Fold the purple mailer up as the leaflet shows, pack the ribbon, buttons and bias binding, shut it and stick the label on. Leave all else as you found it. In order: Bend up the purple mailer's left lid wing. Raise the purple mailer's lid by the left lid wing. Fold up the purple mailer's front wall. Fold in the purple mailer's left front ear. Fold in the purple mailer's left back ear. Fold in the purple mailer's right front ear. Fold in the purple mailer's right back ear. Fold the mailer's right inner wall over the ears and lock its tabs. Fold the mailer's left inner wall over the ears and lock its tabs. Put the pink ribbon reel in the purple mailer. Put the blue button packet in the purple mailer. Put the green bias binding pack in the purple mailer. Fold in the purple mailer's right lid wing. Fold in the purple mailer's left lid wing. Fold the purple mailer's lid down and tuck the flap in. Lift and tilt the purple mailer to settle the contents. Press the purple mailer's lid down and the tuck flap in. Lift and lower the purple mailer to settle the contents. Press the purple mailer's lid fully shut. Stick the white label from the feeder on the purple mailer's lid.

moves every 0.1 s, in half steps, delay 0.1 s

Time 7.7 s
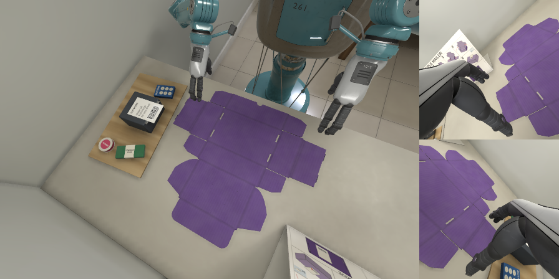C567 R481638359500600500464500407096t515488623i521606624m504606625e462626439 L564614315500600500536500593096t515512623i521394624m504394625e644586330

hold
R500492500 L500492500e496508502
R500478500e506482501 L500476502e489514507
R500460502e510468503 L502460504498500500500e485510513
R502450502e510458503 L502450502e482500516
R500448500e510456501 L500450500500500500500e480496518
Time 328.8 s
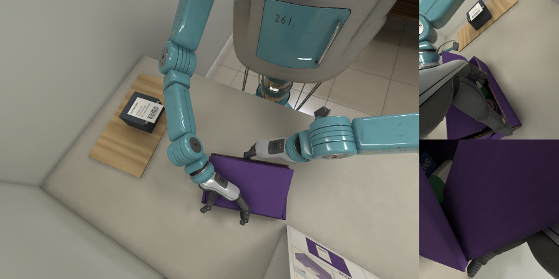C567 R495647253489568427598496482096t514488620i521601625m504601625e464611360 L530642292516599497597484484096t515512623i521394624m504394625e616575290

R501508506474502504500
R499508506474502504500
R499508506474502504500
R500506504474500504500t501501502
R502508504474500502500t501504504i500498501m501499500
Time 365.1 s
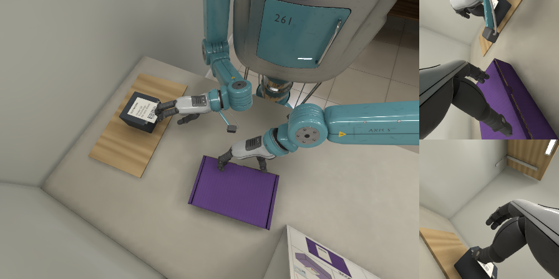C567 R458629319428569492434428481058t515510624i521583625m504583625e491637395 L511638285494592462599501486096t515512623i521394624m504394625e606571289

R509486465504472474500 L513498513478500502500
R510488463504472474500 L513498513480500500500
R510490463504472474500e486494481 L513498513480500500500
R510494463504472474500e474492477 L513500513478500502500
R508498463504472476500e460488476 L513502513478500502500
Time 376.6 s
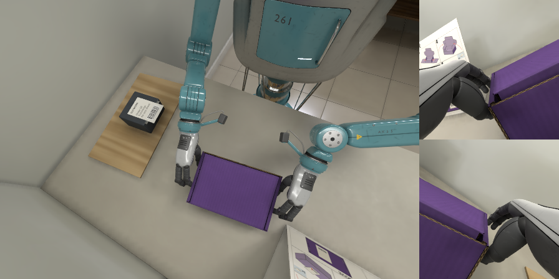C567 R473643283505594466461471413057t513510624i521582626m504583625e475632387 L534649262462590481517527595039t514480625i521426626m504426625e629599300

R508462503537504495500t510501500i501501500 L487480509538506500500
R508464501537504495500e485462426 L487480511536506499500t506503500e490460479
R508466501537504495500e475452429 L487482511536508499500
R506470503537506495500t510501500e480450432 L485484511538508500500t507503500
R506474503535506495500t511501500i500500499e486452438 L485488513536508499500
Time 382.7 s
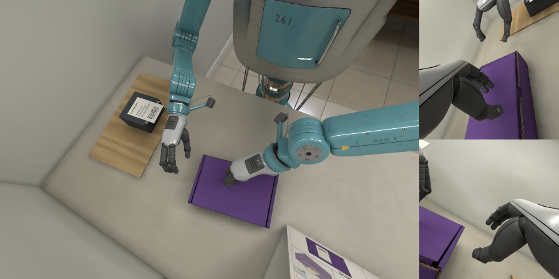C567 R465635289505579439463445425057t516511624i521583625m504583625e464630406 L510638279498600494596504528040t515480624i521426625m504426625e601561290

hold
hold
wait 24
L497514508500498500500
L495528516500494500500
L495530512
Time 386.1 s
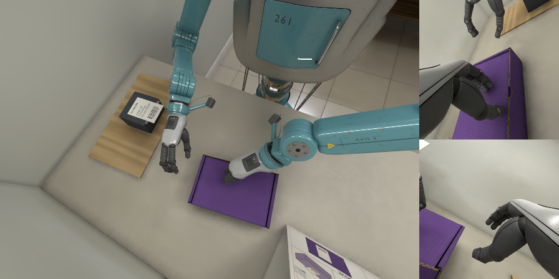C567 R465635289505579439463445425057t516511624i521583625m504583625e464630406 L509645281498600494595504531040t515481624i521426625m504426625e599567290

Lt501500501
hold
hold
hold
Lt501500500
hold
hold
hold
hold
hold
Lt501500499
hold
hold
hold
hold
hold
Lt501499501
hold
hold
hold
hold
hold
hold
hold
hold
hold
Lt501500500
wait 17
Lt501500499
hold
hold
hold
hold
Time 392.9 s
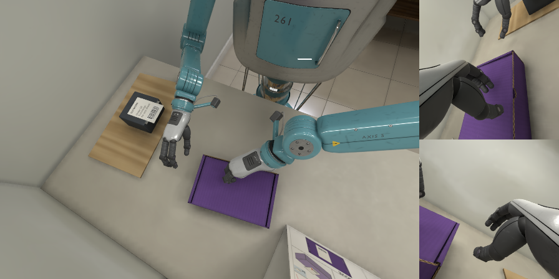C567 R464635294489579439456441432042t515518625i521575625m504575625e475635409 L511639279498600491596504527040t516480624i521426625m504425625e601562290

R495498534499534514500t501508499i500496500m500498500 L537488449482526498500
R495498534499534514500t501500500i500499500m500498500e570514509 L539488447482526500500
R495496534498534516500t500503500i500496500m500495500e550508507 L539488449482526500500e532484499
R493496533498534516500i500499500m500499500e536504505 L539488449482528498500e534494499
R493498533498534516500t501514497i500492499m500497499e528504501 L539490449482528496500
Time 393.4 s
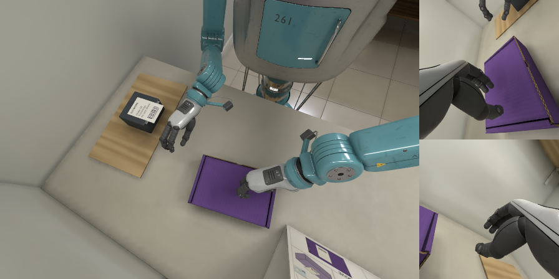C567 R461634304461575446445434449033t515523624i521570625m504570625e491638412 L521636265495597476600506502041t515481624i521426625m504425625e609557289

R493498531500534516500t500502500i500499500m500499500e518502498 L541488448482528498500
R495498532500534516500t500506499i500497500m500497500e511500493 L541488450482528498500
R495498532498534516500t501512497i500492498m500494499e505500488 L539490453484526498500
R493498531498534516500t499496501i500501501m500500501e501502486 L523496470490518499500
R491498531498534516500i500503501e500502482
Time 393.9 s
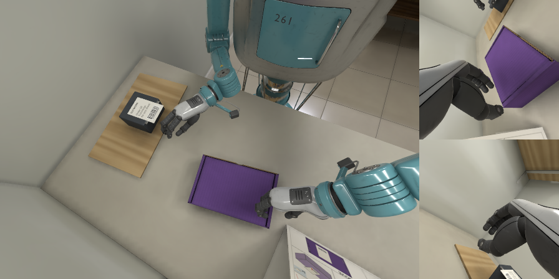C567 R459633313436566462442425468014t516535622i521563624m504566624e494638410 L530633253489593465598504479041t515481624i521426625m504425625e619563289

R491500531499534514500t499490502m500503501e508500481
R491502531499534514500
R493500531499534514500
R493502531498534516500
R491502531500534516500 L500500500
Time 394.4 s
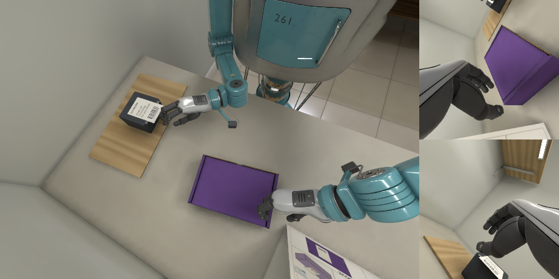C567 R456632322419556484446417487028t515525624i521569626m504569625e498639405 L530633252489593465598503478041t515481624i521426625m504425625e619563289

R491502529501534514500
R491502529499534514500
R491504531499534514500
R489504531499534514500
R491502527499532514500
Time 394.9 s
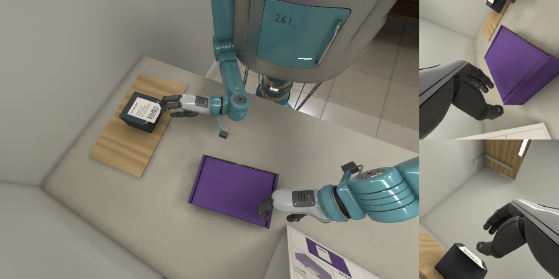C567 R453633332411544511456410504028t515525624i521569626m504569625e501638399 L530633252489593465598503478041t515481624i521426625m504425625e619563289

R494502518499520508500
hold
R500500500500502500500
R500500500
R498504500
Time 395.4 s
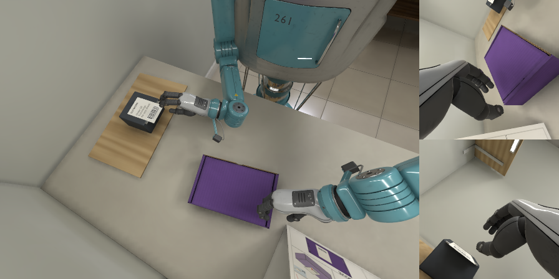C567 R453633334411540519460409508028t515525624i521569626m504569625e502638397 L530633252489593465598503478041t515481624i521426625m504425625e619563289

R496522502
R492542501
R486552503500498500500
R482548502
R469536505
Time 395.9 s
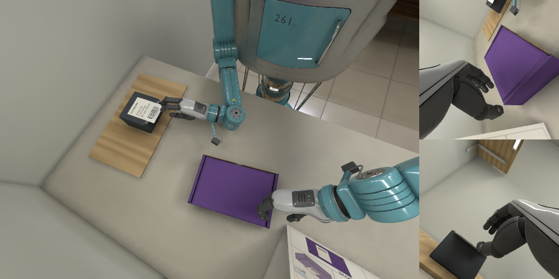C567 R450643335410540518460408508028t515525624i521569626m504569625e501638397 L530633252489593465598503478041t515481624i521426625m504425625e619563289

R459520506
R463510507
R475502506
R480500504
R482500504
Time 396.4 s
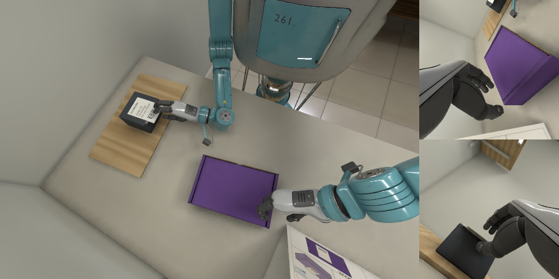C567 R441645336410540518460409508028t515525624i521569626m504569625e496638398 L530633252489593465598503478041t515481624i521426625m504425625e619563289

R488500503
hold
hold
hold
Rt500505500i500494500m500495500
hold
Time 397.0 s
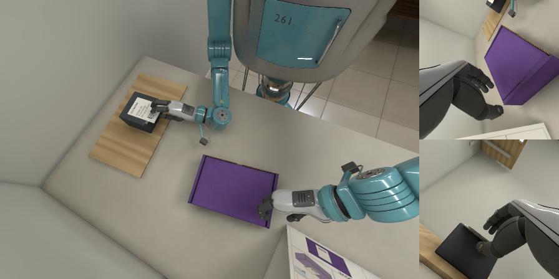C567 R440645337410541518460409508027t515526624i521568626m504568625e496638399 L530633252489593465598503478041t515481624i521426625m504425625e619563289

Rt500505500i500494500m500495500
Rt500504500i500494500m500495500
Rt500504500i500494500m500495500
Ri500494500m500495500
Rt500504500i500494500m500494500
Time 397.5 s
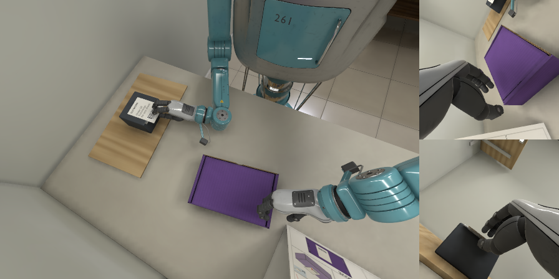C567 R440645337410540518460409508011t515533624i521558626m504560626e496638399 L530633252489593465598503478041t515481624i521426625m504425625e619563289

Rt500504500i500494500m500495500
Rt500504500i500494500m500494500
Rt500504500m500494499
Rt500504500i500497499m500495500
Rt500501500i500496499m500499500
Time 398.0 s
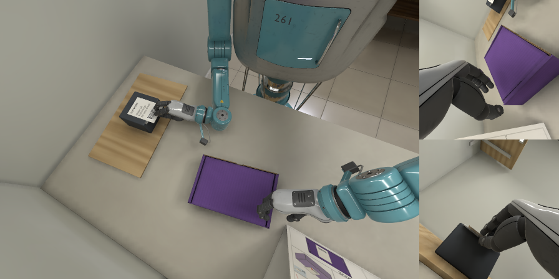C567 R440645337410540518460409508000t515537625i521552626m504552625e496638399 L530633252489593465598503478041t515481624i521426625m504425625e619563289

Rt500505498i499494498m500500499
Rt501509496i499492497m500498498
Rt501511496i499492497
Ri499491497m500497499
R500500500
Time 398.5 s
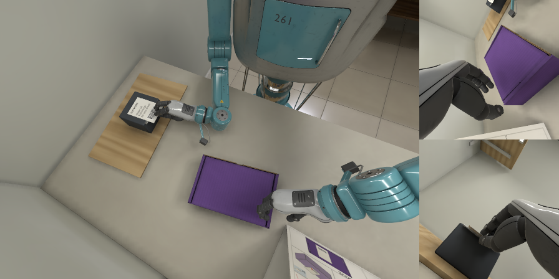C567 R440645337410540518460409508000t515538624i521551626m504551625e496638399 L530633252489593465598503478041t515481624i521426625m504425625e619563289

hold
R500500500t501511497
R502496500i500493497
R502488500 L500500502498498500500
R506480499
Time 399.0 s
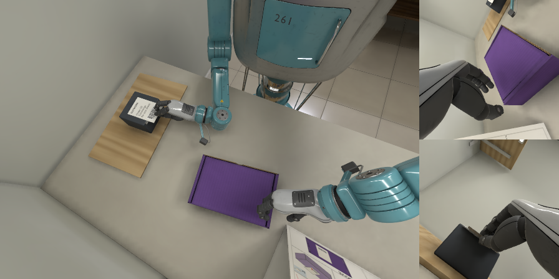C567 R440644337410540518460409508000t515538624i521549625m504550624e496638399 L530633252489593464598503479041t515481624i521426625m504425625e619563289

R510470497 L500498502
R512464497i499496498
R510462497
R510458497
R512450497
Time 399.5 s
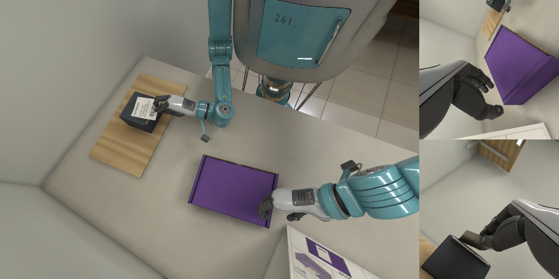C567 R443635336411541518460409508000t515538624i521547624m504551625e497638399 L530633253489593464598503479041t515481624i521426625m504425625e619562289

R514444497
R516442498
R521456488500492500500
R533478473498478500500i500497499
R542494464498468500500
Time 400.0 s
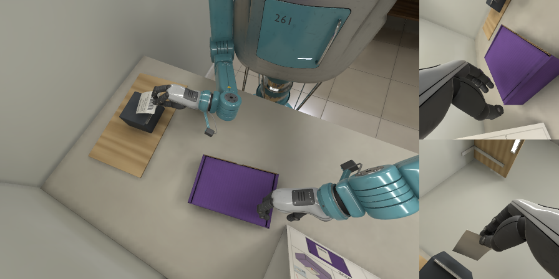C567 R449623333410541511459409505000t515538624i521547625m504551625e498638398 L530633253489593464598503479041t515481624i521426625m504425625e619562289

R542500462498464500500e492502519
R542500462496462498500e476502516
R542500462496462498500e465500511 L500500500
R542500460498464498500e469498509
R540500460498464498500e464496503
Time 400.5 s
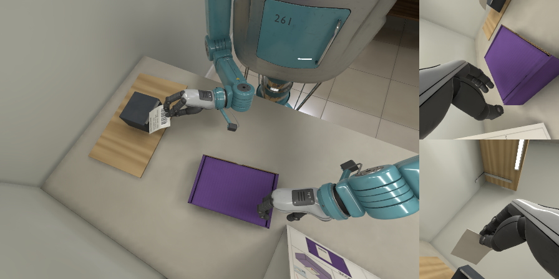C567 R460623321412542480458409493000t515538624i521548625m504551625e493638402 L530633253489593464598503479041t515481624i521426625m504425625e619562289

R540500460496464498500e460494500
R540500462496464498500e468496503
R540500462498464498500
R540500460498462498500t502511496m500497498
R540500460496462498500e489498509
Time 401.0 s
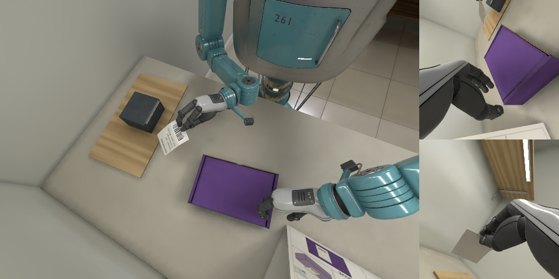C567 R472623309425543450461410481000t515538624i521548625m504551625e485637403 L530633253489593464598503479041t515481624i521426625m504425625e619562289

R538500459496464498500
R538500459496464498500
R538498459496462498500
R538500459498462498500
R538500459498464500500
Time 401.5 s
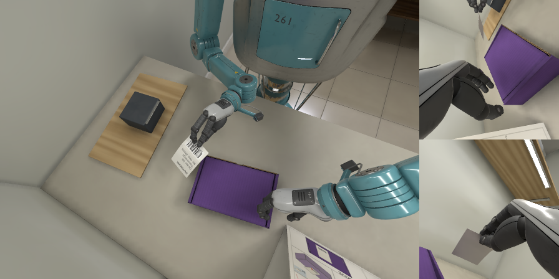C567 R483623297447543427467410471000t515538624i522548625m504551624e480636402 L530633253489593464598503479041t515481624i521426625m504425625e619562289

R538500457496464498500
R538500457496462498500
R536500457498462498500
R536500457498464498500
R536506459496464498500
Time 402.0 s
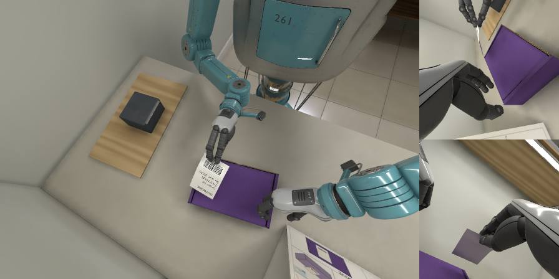C567 R494622285475541412477410464000t515538624i522548625m504551624e473633397 L530633253489593464598503479041t515481624i521426625m504425625e619562289

R534518461496466498500e470484473
R525518470498474498500
R511510487
hold
hold
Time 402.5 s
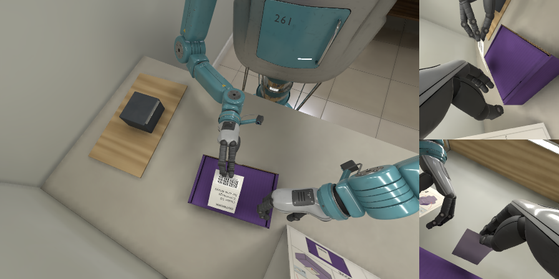C567 R500625278492540409482409462000t515538624i522548625m504551624e469631393 L530633253489593464598503479041t515481624i521426625m504425625e619562289

hold
R498508500 L464498497
R498516502500498500500 L428494495
R496522502 L412492496502500500500
R496522504500498498500 L414494498
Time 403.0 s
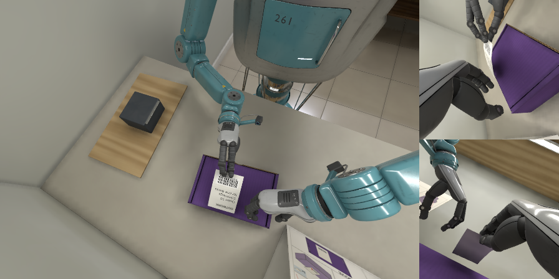C567 R499628279492540409482409462000t515538624i522548625m504551624e469631394 L518632252490593464598503479041t515481624i521426625m504425625e608564289

R501524510500496502500 L417500506e417508510
R504524516502496504500 L416506516
R504528518506496505500 L416508522
R504530516507494507500 L425514525
R505530515509494507500 L458524524
